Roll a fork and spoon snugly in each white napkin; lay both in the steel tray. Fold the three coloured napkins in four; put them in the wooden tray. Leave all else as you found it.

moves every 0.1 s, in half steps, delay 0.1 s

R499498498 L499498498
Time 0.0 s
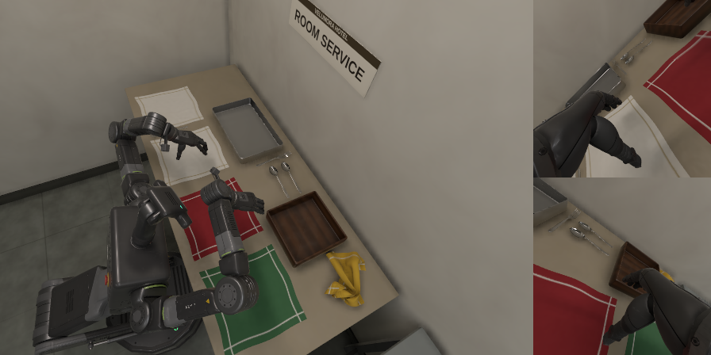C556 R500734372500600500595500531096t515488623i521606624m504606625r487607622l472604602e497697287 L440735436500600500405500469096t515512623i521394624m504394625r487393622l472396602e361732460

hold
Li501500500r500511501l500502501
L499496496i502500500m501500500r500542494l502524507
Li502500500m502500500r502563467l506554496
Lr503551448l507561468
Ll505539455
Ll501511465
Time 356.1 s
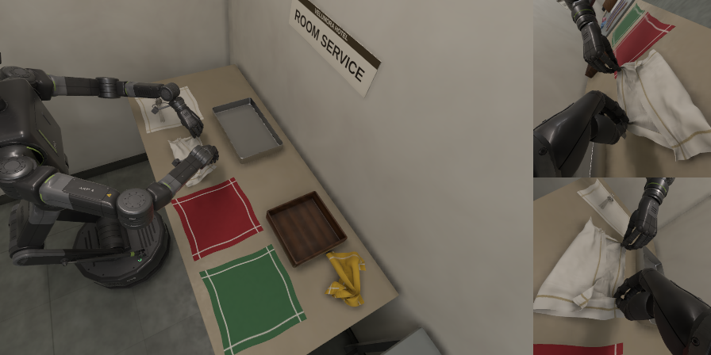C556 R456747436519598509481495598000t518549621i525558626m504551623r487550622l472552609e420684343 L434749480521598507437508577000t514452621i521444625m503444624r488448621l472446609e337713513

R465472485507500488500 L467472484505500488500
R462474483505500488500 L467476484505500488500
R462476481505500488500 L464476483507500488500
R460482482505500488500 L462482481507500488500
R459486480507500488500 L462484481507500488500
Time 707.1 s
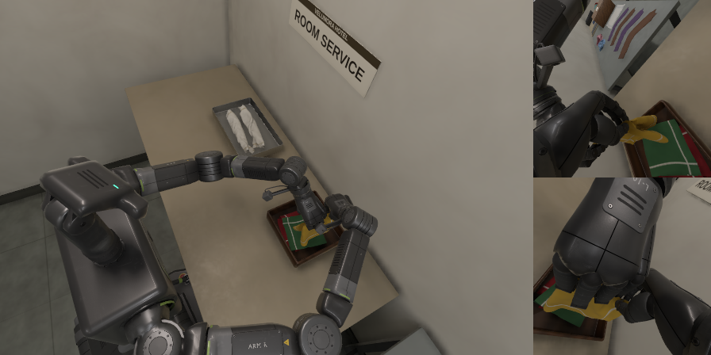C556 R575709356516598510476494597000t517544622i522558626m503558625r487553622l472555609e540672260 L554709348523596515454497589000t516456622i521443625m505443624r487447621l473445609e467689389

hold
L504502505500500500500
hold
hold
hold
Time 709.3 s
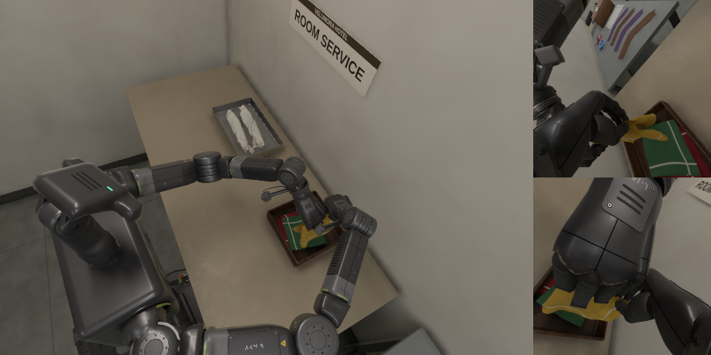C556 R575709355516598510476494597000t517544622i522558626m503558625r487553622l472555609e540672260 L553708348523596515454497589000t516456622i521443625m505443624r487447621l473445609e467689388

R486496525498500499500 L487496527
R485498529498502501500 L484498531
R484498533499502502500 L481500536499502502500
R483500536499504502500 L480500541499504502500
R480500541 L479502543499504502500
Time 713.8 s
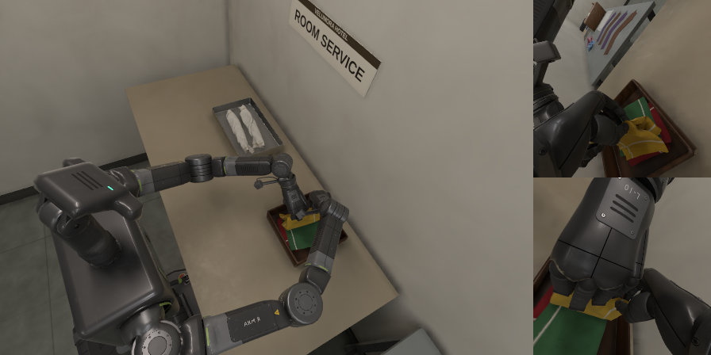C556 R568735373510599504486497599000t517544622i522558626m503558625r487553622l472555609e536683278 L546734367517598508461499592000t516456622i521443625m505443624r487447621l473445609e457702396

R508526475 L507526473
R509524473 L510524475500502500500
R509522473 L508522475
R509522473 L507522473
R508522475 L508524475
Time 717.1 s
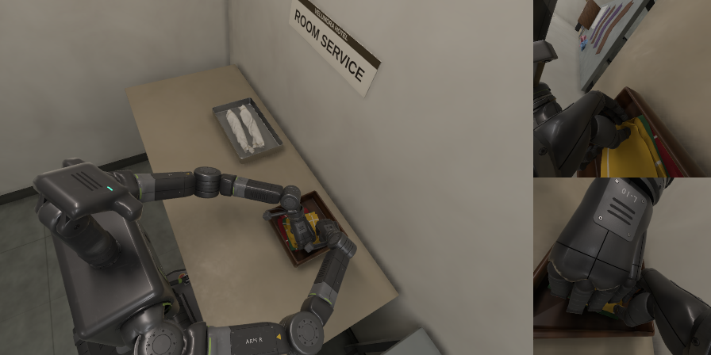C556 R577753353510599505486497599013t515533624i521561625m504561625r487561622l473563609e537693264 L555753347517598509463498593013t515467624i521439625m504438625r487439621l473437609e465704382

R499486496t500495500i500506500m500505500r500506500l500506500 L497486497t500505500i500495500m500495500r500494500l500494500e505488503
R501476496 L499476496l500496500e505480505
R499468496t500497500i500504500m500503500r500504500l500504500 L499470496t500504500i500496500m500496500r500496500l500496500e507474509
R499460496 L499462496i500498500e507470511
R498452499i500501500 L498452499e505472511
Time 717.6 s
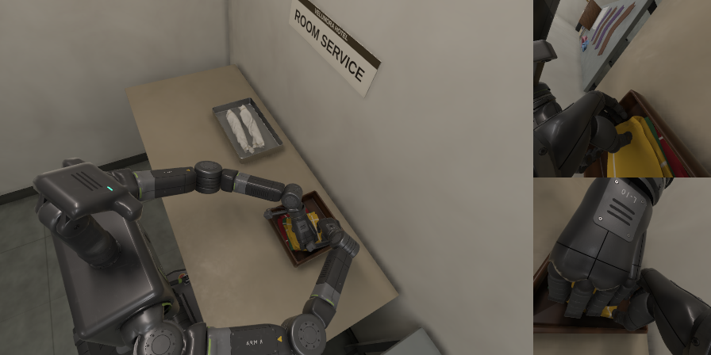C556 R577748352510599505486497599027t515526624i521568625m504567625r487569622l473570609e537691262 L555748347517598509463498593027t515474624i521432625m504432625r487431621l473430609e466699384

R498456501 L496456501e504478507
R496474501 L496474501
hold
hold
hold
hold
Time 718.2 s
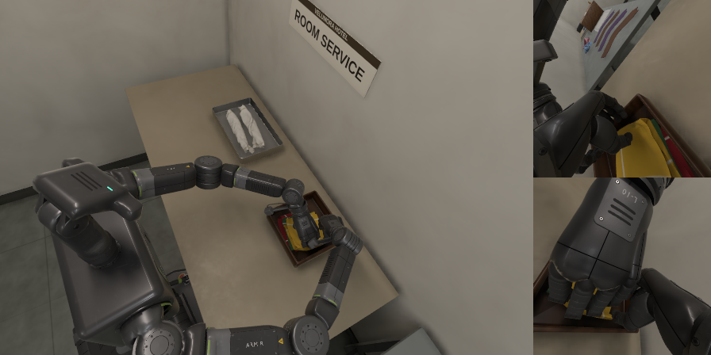C556 R577741352510599504486497599028t515526624i521569625m504568625r487569622l472571609e538687261 L555741346517598509463498593028t515475624i521432625m504431625r487431621l473429609e466695386

hold
L496498501
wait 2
R499488498t500498500i500502500m500502500r500502500l500502500 L493488504498496501500t500502500i500498500m500498500r500498500l500498500
R502478493t500496500i500503500m500504500r500503500l500504500 L487478506498492499500t500503500i500496500m500497500r500497500l500497500
R504470484i500503500r500503500 L480470510498488499500m500497500l500497500
R505468474t500497500i500503500m500503500r500502500l500503500e505480480 L470466512498484499500t500503500i500497500m500497500r500497500l500497500
R504468462t500497500i500503500m500503500r500503500l500503500 L462464519496480499500t500503500i500498500m500497500r500497500l500497500
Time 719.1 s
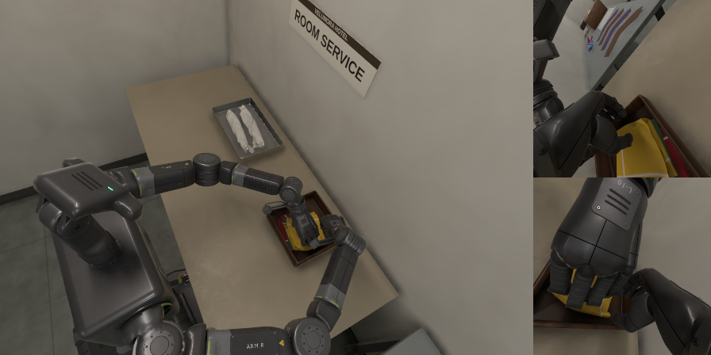C556 R578738350510599504487497599034t515523624i521571625m504571625r487572622l472574609e539686259 L553738348517598509458499591034t515477624i521429625m504429625r487428621l473426609e464695390

R506468453t500497500i500503500m500503500r500503500 L453466523496478499500t500503500i500497500l500497500
R502472448501506502500t500497500i500503500m500503500r500503500l500503500 L448472529496478499500t501503500i500497500m500497500r500497500l500497500
R500474446501512502500t500497500m500503500r500503500 L446474529496478501500t501503500i500497500
R497478445502516499500t500497500i500503500m500503500r500503500l500503500 L446478531496478501500t500504500i500497500m500497500r501497500l500497500
R493480444502518499500t500497500 L446480531496478499500
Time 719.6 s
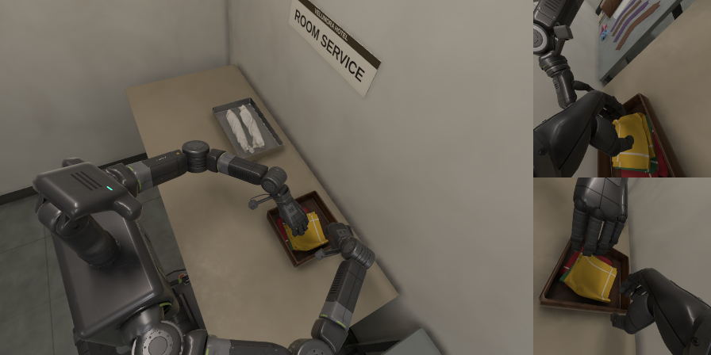C556 R580731338510599505491496600042t515519624i521576625m504576625r487576622l472578609e539682247 L541730354516598508441503581042t515481624i521424625m504425625r487424621l473422609e453695404

R489482443502520501500t501496500i500503500m500503500r500503500l500503500 L446482531496476499500t500504500i500497500m500497500r500496500l500497500
R485484446502520501500l500503500 L446482531496478499500r500497500e449494541
R483486447502520501500t500496500i500503500m500503500r500504500l500504500 L445484534496478501500t500503500i500496500m500496500r500496500l500496500
R479488448502520501500e481482439 L445486534496478501500i500498500r500498500l500498500
R475488447502520499500t500497500i500504500m500504500r500504500l500503500 L447488533496478499500t500503500i500496500m500496500r500497500l500496500
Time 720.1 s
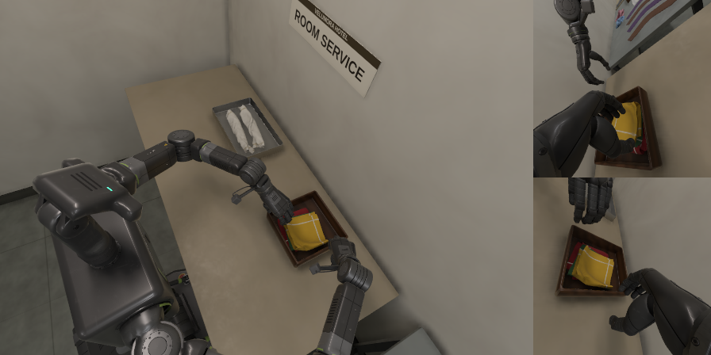C556 R577727324510599505508494599051t515514624i521579625m504580625r487580622l472583610e536679229 L528726362515599508426506567051t515486624i521420625m504421625r488420621l473418609e439694416

R471488448502520499500m500502500r500502500 L447490533496478499500i500498500m500498500l500498500
R468490451502520501500t500496500i500504500m500504500r500503500l500503500 L446490536496476499500t500504500i500496500m500497500r500496500l500497500
R466490453502520501500t500498500i500502500m500502500l500501500 L446490536496478501500t500502500i500498500r500498500l500499500
R463494454502520501500t500496500i500504500m500504500r500504500l500503500 L447492535496478501500t500504500i500496500m500496500r500496500l500499500
R459494455502520501500t500498500i500502500m500502500r500502500l501501500 L447492535496478499500t500502500i500499500m500498500r500498500l500499500
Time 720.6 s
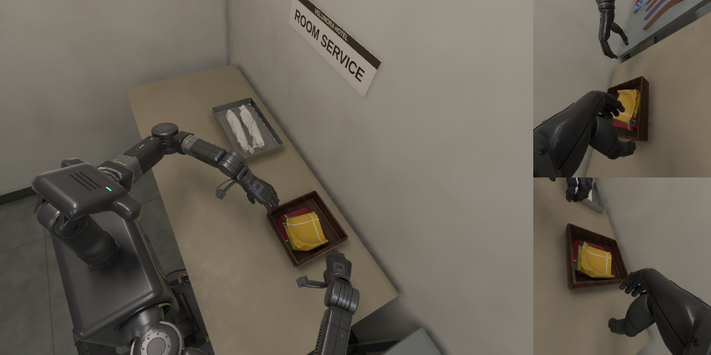C556 R570725310511599506527491596060t515509624i521584625m504584625r487585622l472587609e529676213 L514724371514599507414509550059t515490624i521416625m504416625r488415621l473413609e423694423

R455494458502520501500t500496500i500504500m500504500r500504500l501504499 L446492536496476499500t500504500i500496500m500496500r500496500l500496499
R454494461502520499500t500498500i500501500m500502500r500502500l500501500 L446492538496478499500t500502500i500499500m500499500r500499500l500497500
R451496466502520499500t500496500i500504500m500504500r500504500l500504499 L448494537496478499500t500505500i500496500m500496500r500496500l500497499
R452496468502520501500t500498500i500502500m500502500r500501500l500501500 L448496537496478501500t500502500i500499500m500499500r500499500
R455496473502518501500t500496500i500504500m500504500r500504500l500503499 L455496533498480501500t500505500i500495500m500495500r500496500l500496499
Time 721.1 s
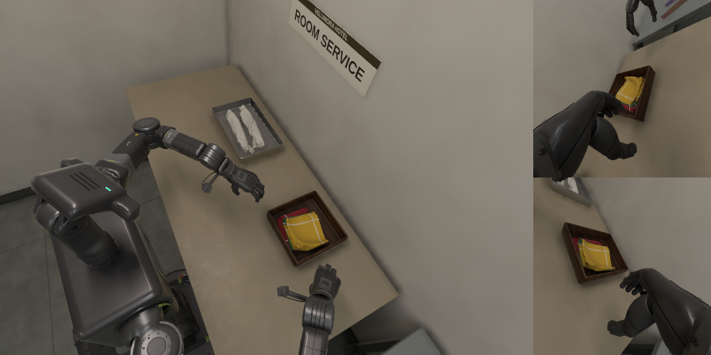C556 R559724299512599506544489589068t515506624i521588625m504588625r487589622l472591609e519674200 L500722381513599506405511530067t515494624i521412625m504412625r488411621l473410609e406693427

R461498478501514502500t500498500i500501500m500501500r500501500l500502499 L462496527498484501500t500501500i500498500m500498500r500498500l499496499
R469498486500510500500t500495500i500504500m500504500r500504500l500504498 L470498521498488501500t500504500i500495500m500495500r500495500l499494498
R478498489500508500500l500503499 L480498516498490501500
L490498509
Rt500499500
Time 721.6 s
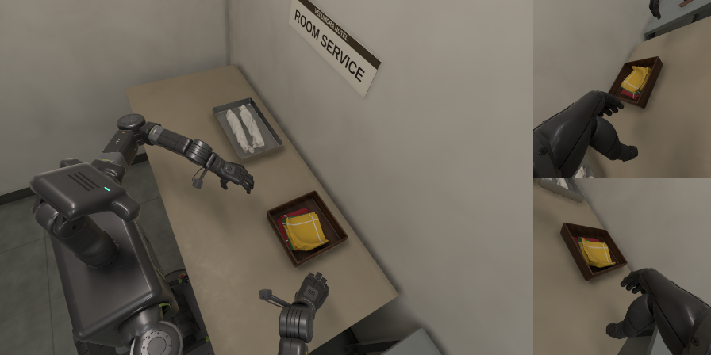C556 R550723294513599506555488583079t515500624i521593625m504593625r487594622l472595607e513673194 L491721387513599506402511516078t515499624i521406625m504406625r487406622l472405607e395690428

hold
L500500500
hold
R498498501
L500500500
hold
L501500502
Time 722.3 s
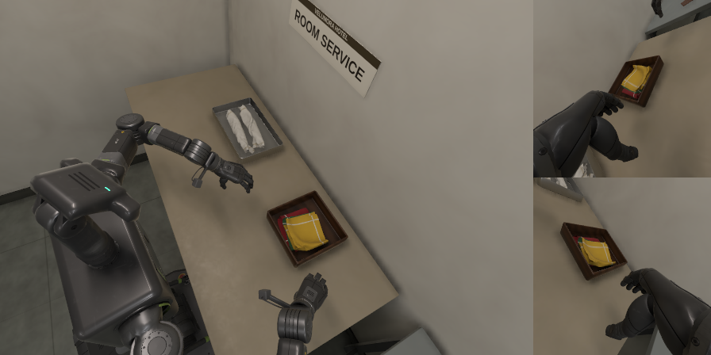C556 R550723294512599506555488583080t515499624i521594625m504594625r487594622l472596607e513673194 L491721387512599506402511516079t515500624i521406625m504405625r487405622l472405607e395690428

L501500502
hold
hold
hold
hold
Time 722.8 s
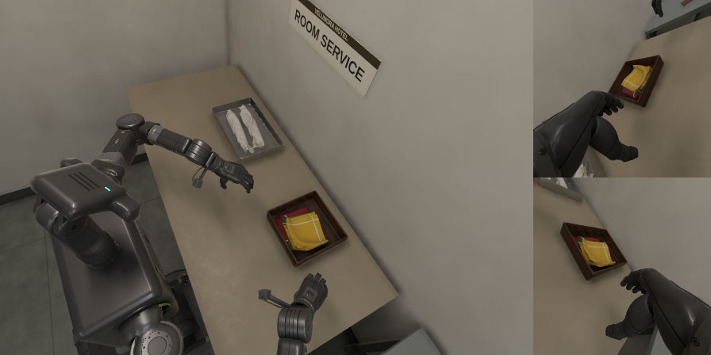C556 R550723294512599506555488583080t515499624i521594625m504594625r487594622l472596607e513673194 L491722388512599506402511516079t515500624i521406625m504405625r487405622l472405607e395690428

hold
hold
hold
hold
hold
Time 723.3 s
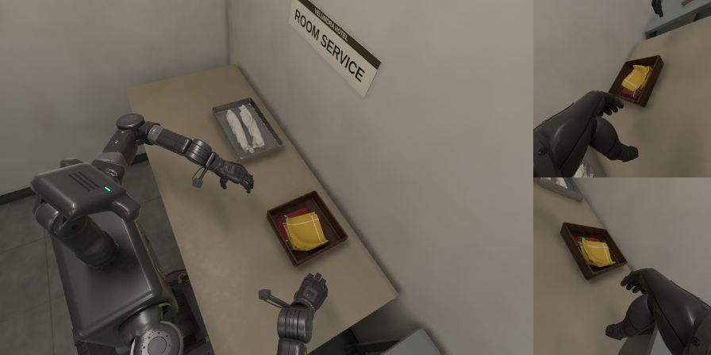C556 R550723294512599506555488583080t515499624i521594625m504594625r487594622l472596607e513673194 L491722388512599506402511516079t515500624i521406625m504405625r487405622l472405607e395690428

done
